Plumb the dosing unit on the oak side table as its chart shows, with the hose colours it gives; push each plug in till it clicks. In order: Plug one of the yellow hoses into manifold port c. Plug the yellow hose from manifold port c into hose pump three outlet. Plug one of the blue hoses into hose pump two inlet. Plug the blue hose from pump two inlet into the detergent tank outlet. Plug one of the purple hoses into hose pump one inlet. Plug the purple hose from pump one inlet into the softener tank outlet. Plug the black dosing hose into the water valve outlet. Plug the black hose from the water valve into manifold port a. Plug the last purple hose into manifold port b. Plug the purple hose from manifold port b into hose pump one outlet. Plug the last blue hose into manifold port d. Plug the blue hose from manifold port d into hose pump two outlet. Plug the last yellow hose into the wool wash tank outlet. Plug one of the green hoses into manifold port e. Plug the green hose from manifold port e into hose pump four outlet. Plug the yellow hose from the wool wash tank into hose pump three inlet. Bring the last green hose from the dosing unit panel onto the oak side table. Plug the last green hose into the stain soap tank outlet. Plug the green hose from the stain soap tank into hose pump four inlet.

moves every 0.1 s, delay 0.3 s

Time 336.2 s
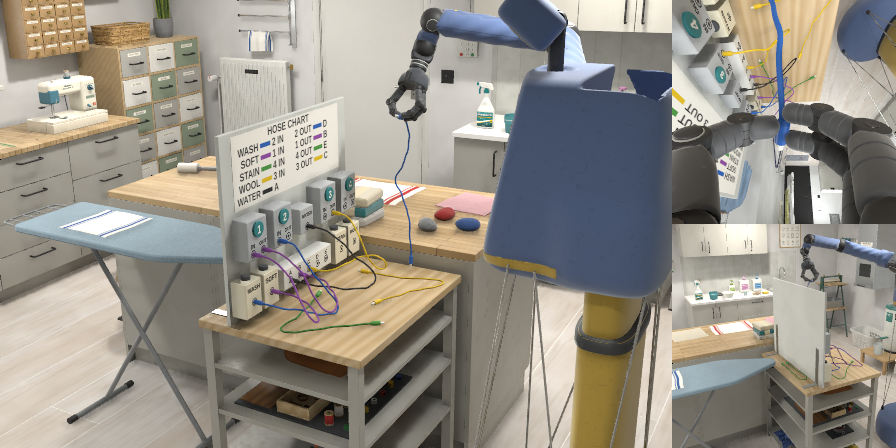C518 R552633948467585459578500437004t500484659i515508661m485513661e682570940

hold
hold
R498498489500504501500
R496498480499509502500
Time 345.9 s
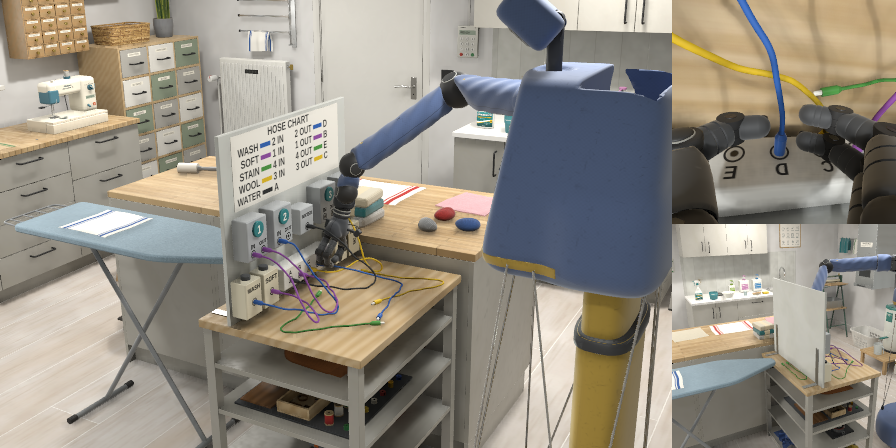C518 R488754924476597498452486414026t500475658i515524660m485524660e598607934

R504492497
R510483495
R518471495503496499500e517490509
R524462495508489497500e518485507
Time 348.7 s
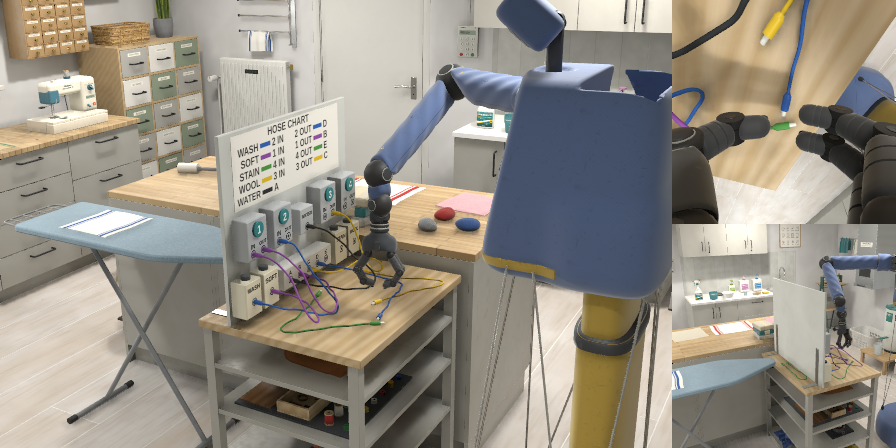C518 R527751863498599487598500481026t500475658i515524660m485524660e594601933

R500499498
R500499498
hold
R500499498
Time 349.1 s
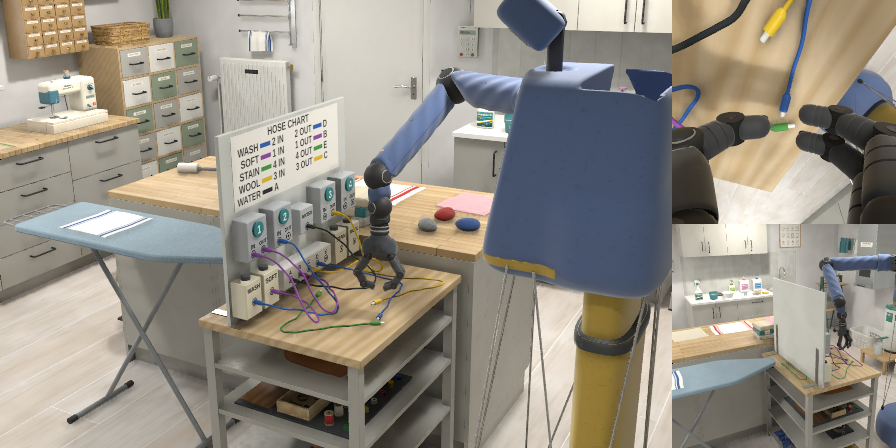C518 R527752862498599486599500483026t500475658i515524660m485524660e594604933

hold
R500499498
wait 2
R500509497500501500500e503516501
R501521496500503500500e506533501
R501532495500505499500e503538499
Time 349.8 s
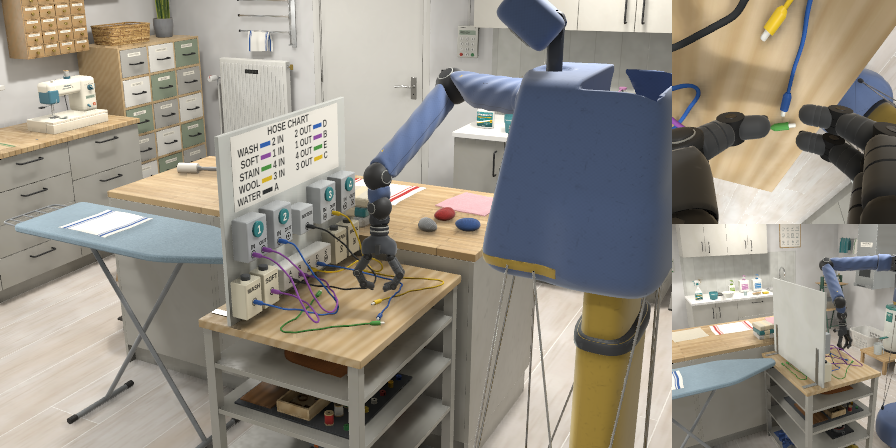C518 R527752862498599486599500483026t500475658i515524660m485524660e594604933

R501536495500505499500e496532495
R501533494500504499500
R500525496
R500517498
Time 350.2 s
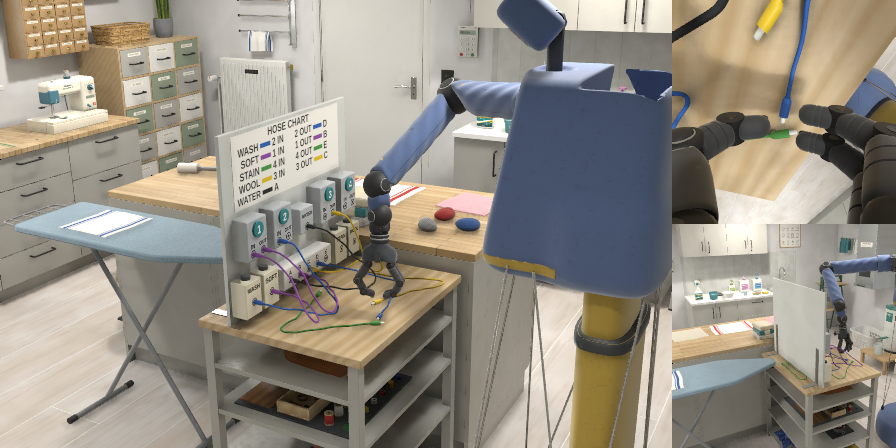C518 R527763861498599486598499478026t500475658i515524660m485524660e594617932

R501512499
R501506499500501501500
hold
hold
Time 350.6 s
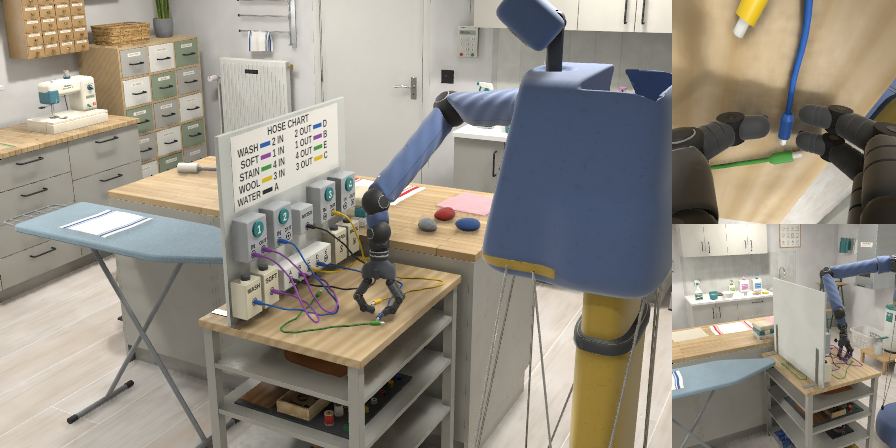C518 R527773860499599486597498475026t500475658i515524660m485524660e592624930

R500501498t500505500i500496500m500495500
R500502498
Ri500496501m500495500
Rt500503500i500497501m500495500
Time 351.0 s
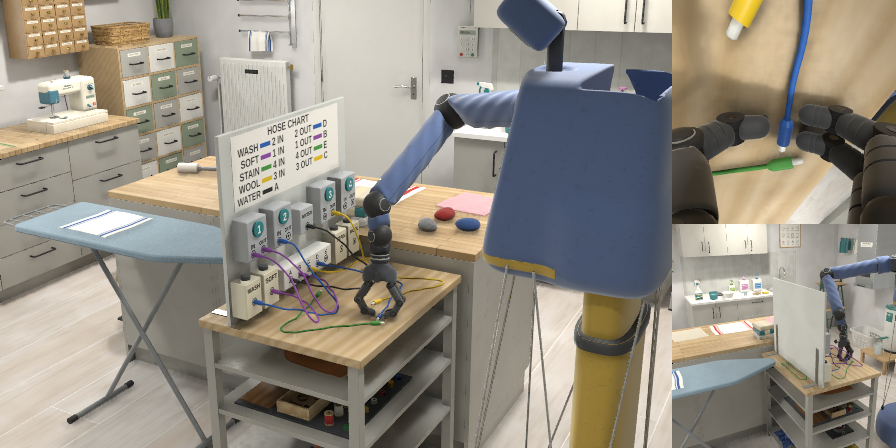C518 R528775860498599486597498475026t500475658i515523660m485524660e593624930

Rt500503500i500497501m500495500
Ri500497502m500495500
Rt500503500i500497502m500495500
Rt500503500i500497502m500495500
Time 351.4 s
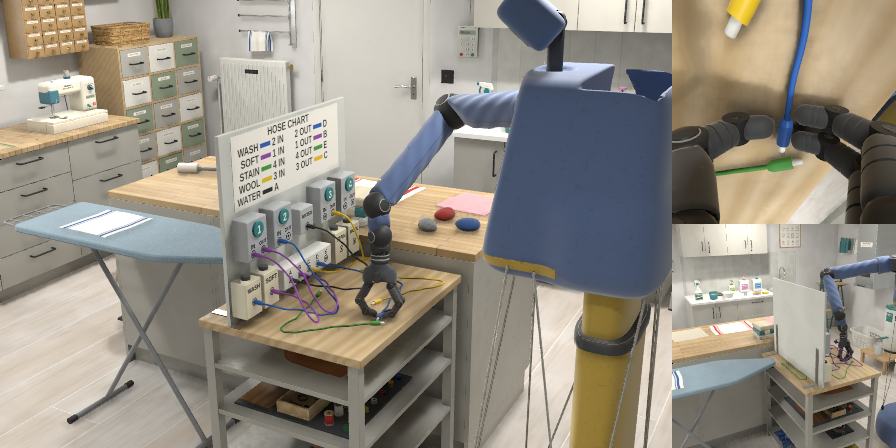C518 R528775860498599486597498475015t500480658i515519658m485517660e593625930

Rt500499500i500497502m500501500
Ri500496501
Rm500501499
Ri500496501
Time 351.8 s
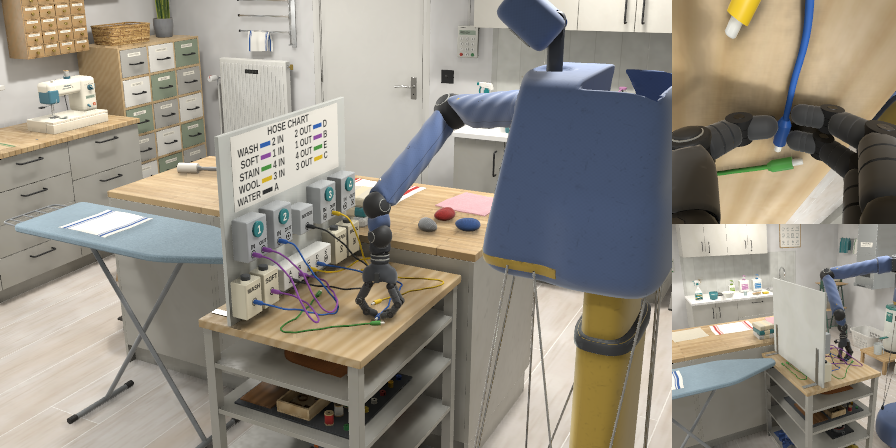C518 R528775860498599486597498475009t500483659i515515659m485513661e593625930

hold
Ri500497501
Ri500497501
Ri500497501
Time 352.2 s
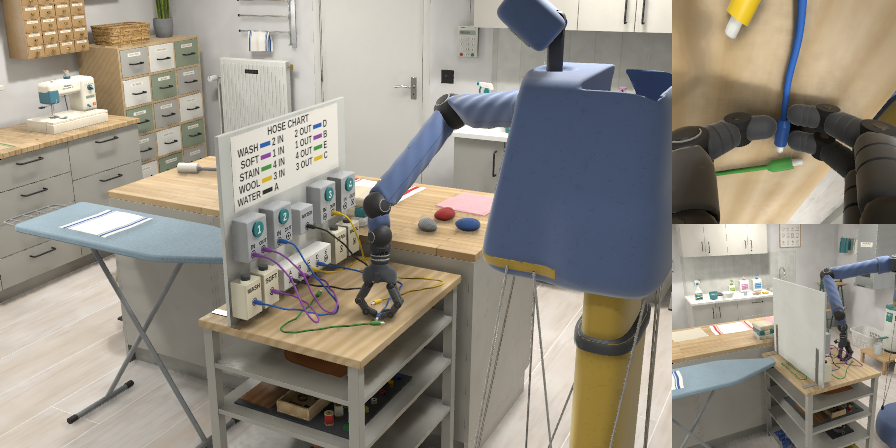C518 R528775860498599486597498475009t500481658i515511659m485515660e593625930

Ri500496501
hold
Ri500496501
Ri500496501
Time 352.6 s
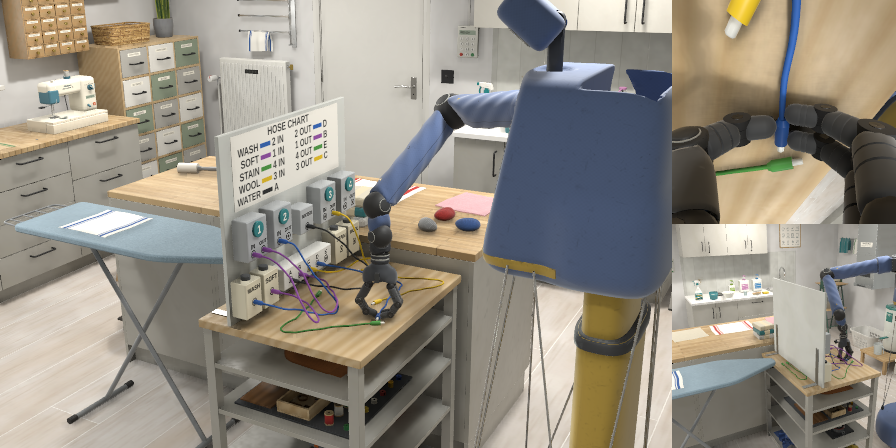C518 R528775860498599486597498474009t500481658i515509659m485515660e593625930

hold
Ri500496501
Rt500504499i500499500m500498499
Rt500509496i500496498m500494497
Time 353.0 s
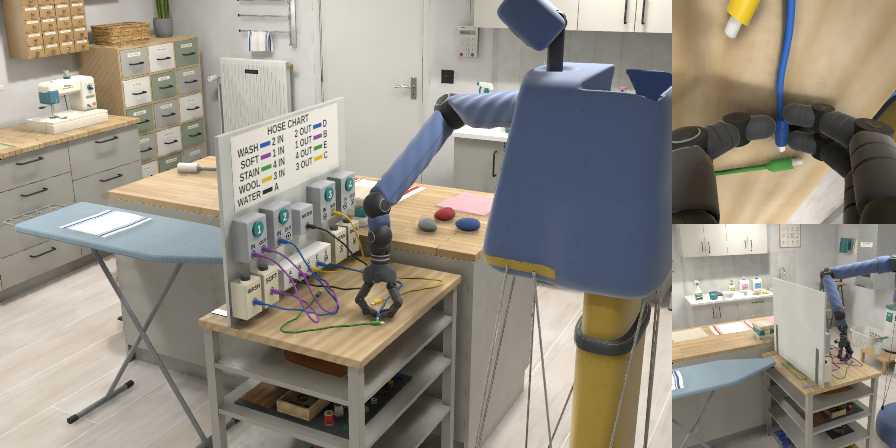C518 R528775860498599486597498474008t500480659i515507659m485515660e593625930

Rt500514493i500492495m500491495
Rt500514492i500490495m500490495
Rt500513493m500490495
hold
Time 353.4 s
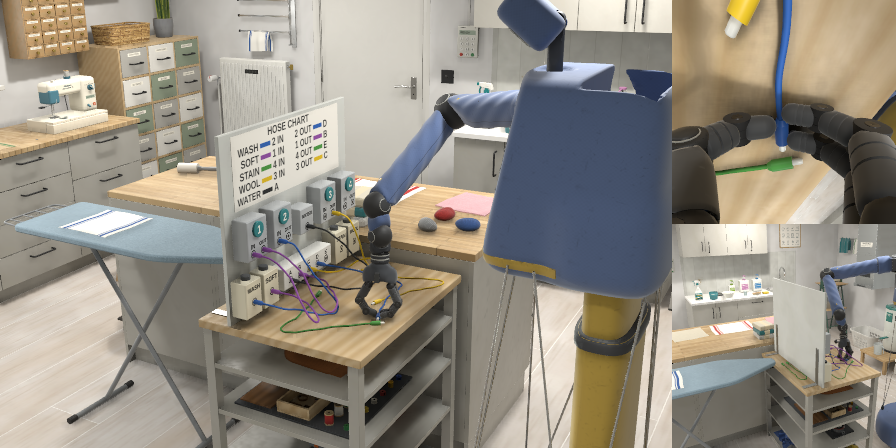C518 R528775860498599486597498474006t500482658i515507659m485514659e593625930

hold
hold
hold
hold
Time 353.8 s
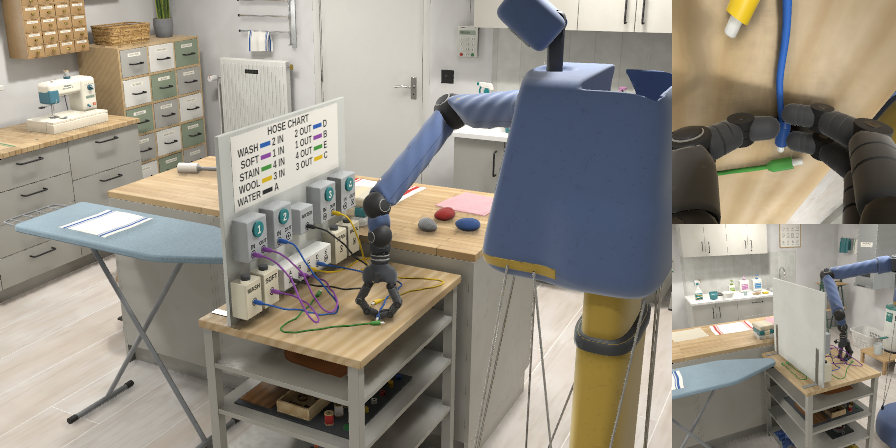C518 R527775860498599486597498474003t500484657i515507659m485513659e593625930

R500501499
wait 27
R500492499
R500482499t500510495m500490496
R500468499499501500500t500509496i500491496m500492497e508480507
R500457499498503501500t500507497i500493497m500494497e512473509
R500450501496508502500m500493497
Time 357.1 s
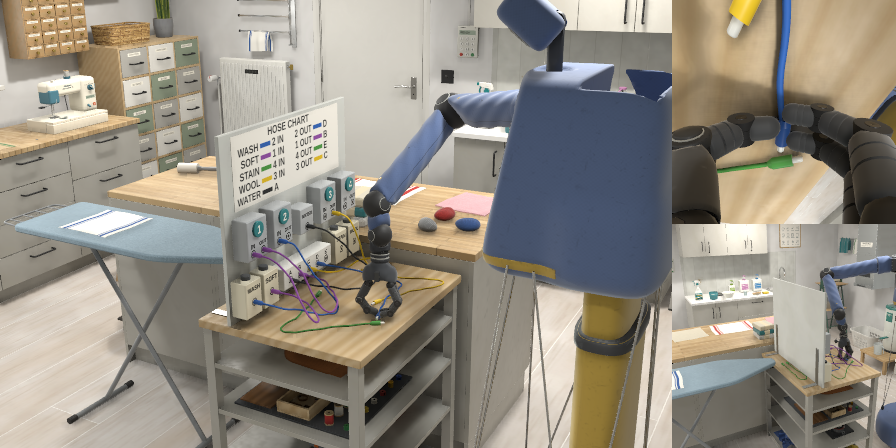C518 R527773860498599486597498475003t500485657i515507660m485513659e593624930

R499448501493512503500t500507497m500494497
R498446502491515503500t500504498i500495497m500496498
R497447502490517503500t500503499i500496498m500497499
R493449503491520504500e544486514
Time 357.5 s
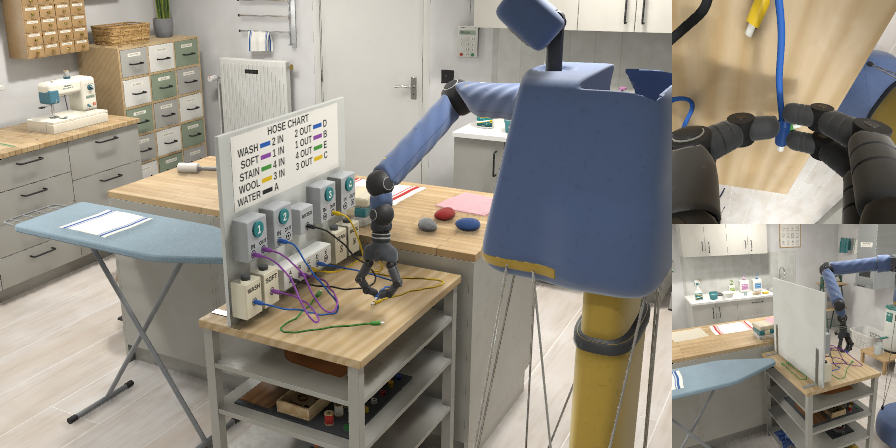C518 R527752860493598481593500464004t500484658i515508661m485513660e604612936

R490452504492522504500e539487511
R487458505493523503500e531489508
R486468506494524502500
R483474507496524501500
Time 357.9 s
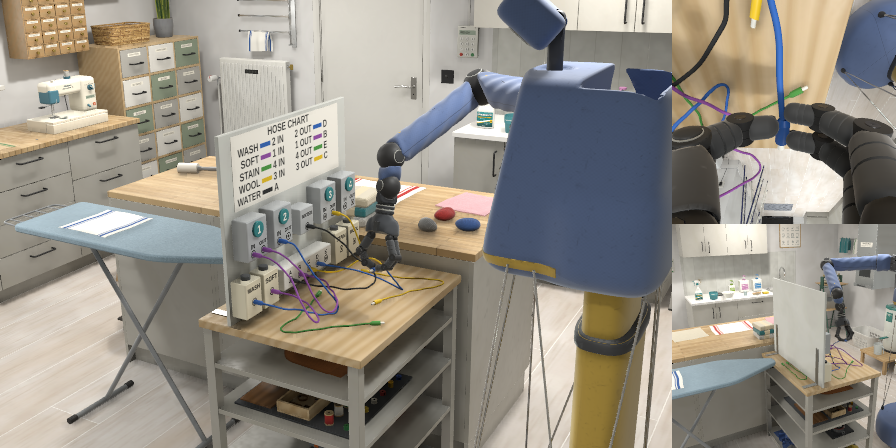C518 R524730862480594472579499439005t500483659i515509662m485513660e621605942

R483479508497525501500
R482481507498525501500
R483482506498525501500e499495500
R482481506498524501500
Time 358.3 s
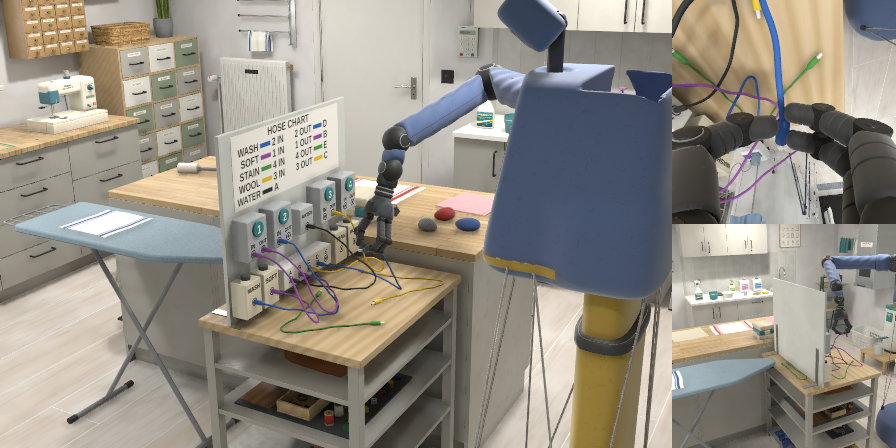C518 R517718865468592476552496415005t500483659i515509662m485513660e627603944

R482481506498524500500
R482482507498525500500
R481481507498525501500
R478483508498525500500e479492495
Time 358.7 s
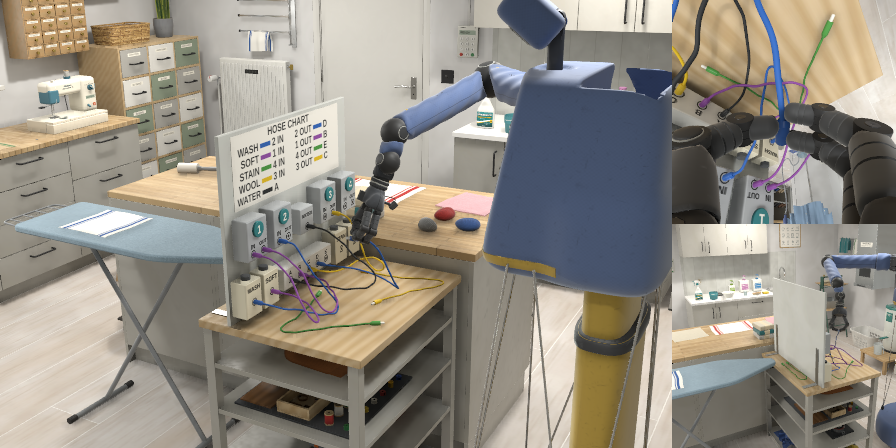C518 R510712869461591484523493403005t500483659i515509662m485513660e626601944

R472487509497524498500e471491492
R463496512495521494500t500505498i500494496m500496498e461494488
R456505514493518491500e458501486
R452510515491514490500e456506484
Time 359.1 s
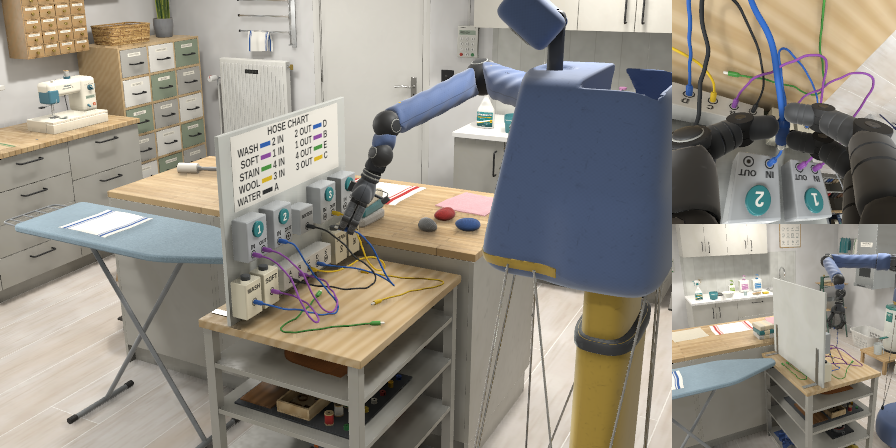C518 R499705873458591497481488403005t500483659i515509662m485513660e616597941

R454515515491511490500e458508483
R461517515494507493500
R468516513497504496500t500506497i500493496m500495498
R476513511
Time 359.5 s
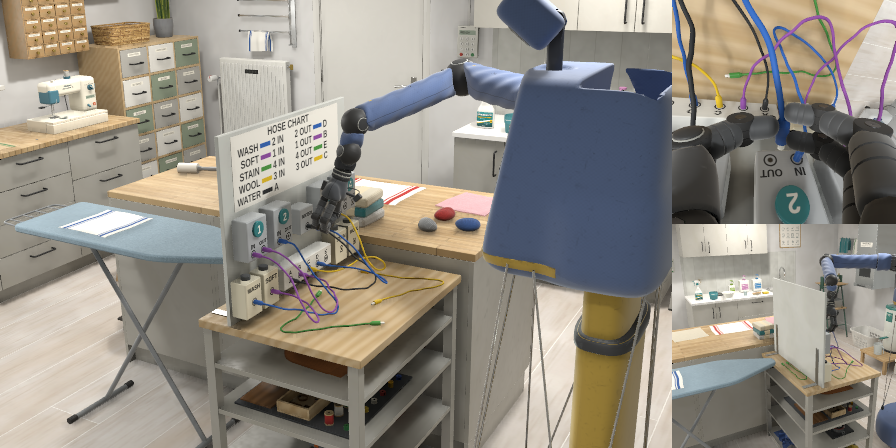C518 R479709880470595493458480411005t500483659i515509662m485513660e597598934

R484512508i500492495m500494497
R492506504t500507496
hold
Rt500508496i500491495m500493497
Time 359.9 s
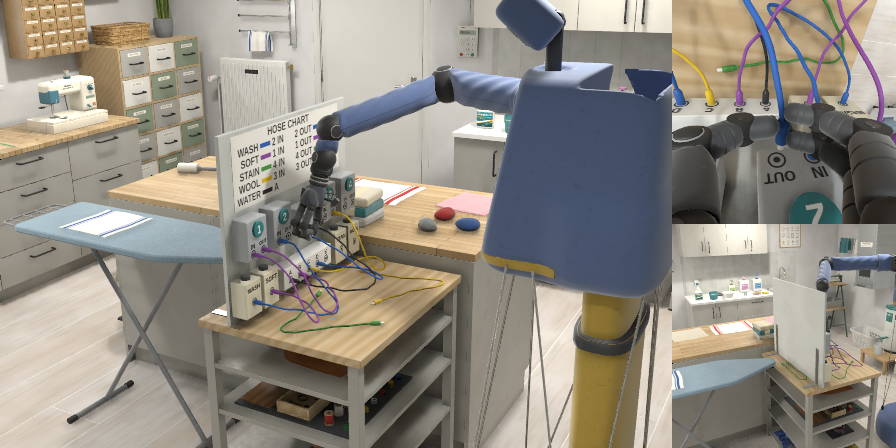C518 R468716886474596491454479414005t500484659i515509662m485513660e588603929

Rt500507497i500492495m500494497
hold
hold
R496500501501501501500
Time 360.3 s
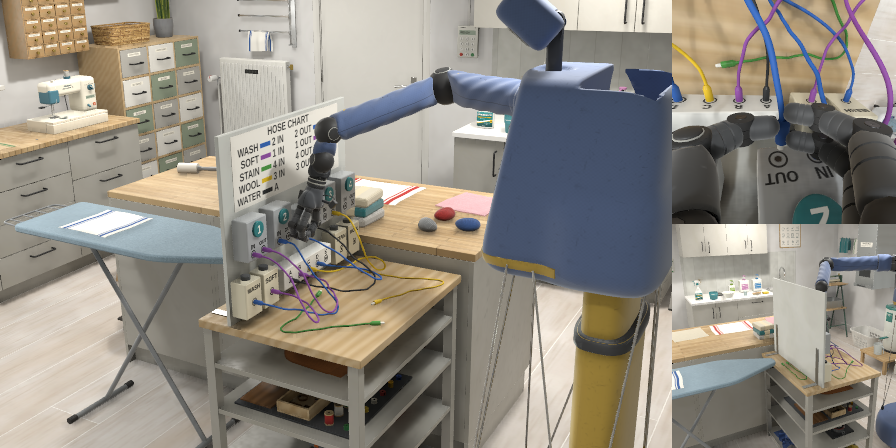C518 R467717886473596491454479413004t500484659i515508662m485513661e587603929

R492500503501503502500
R492499504501502502500
R493499503
R494499502
R495499501
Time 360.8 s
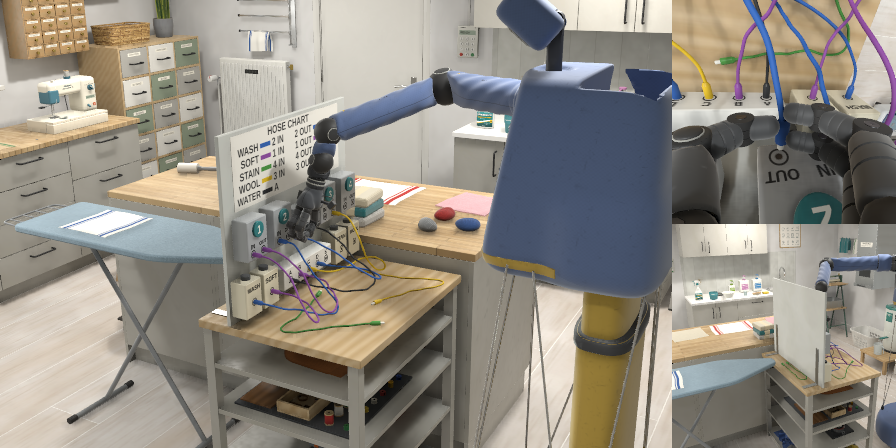C518 R465717887472596492453479414004t500484659i515508662m485513661e587604929

R495498501
R496498501
Rt500508496i500491495m500493497
Rt500509495i500490494m500492496
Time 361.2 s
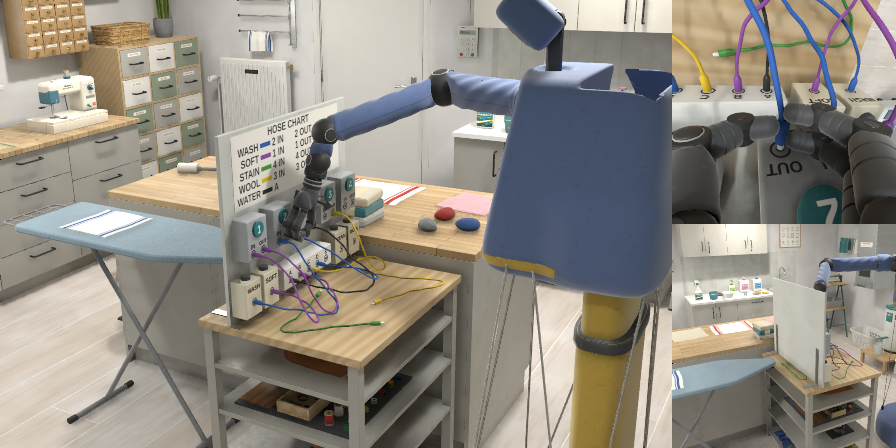C518 R462717889471595493453479414004t500484659i515508662m485513660e585604928

Rt500510495
hold
hold
R497498501
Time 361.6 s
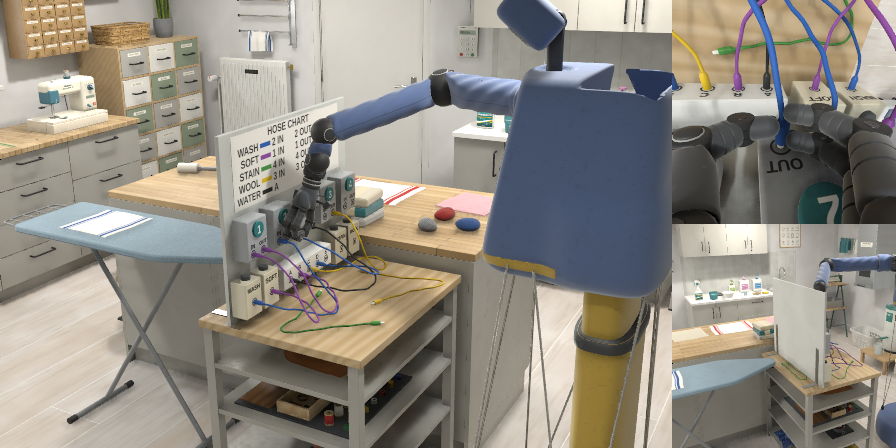C518 R462717889471595493453479414004t500484658i515508662m485513660e585604928

R494498502t500515491i500485491m500488493e494499497
R494499502t500516490i500484490m500486492e493499497
R493498503t500517490
R492497504m500485492
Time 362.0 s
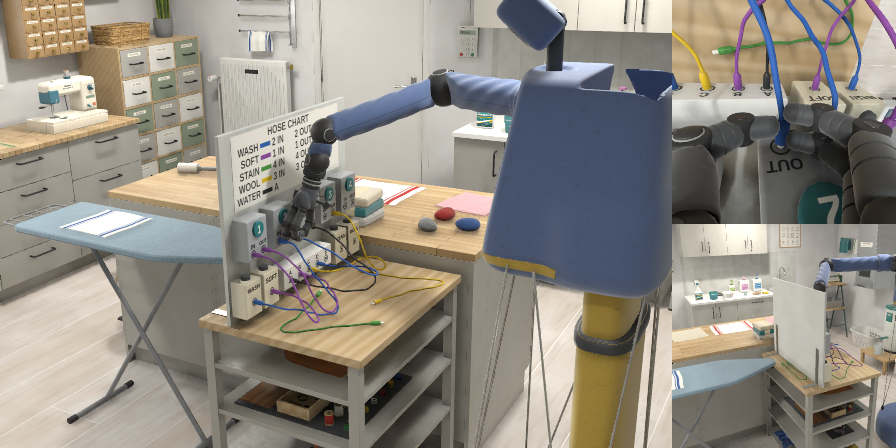C518 R461717889471595493453479414004t500484658i515508662m485513661e584604927

R491497505t500517489i500484489
R493498503t500518489i500484489m500484491
hold
hold
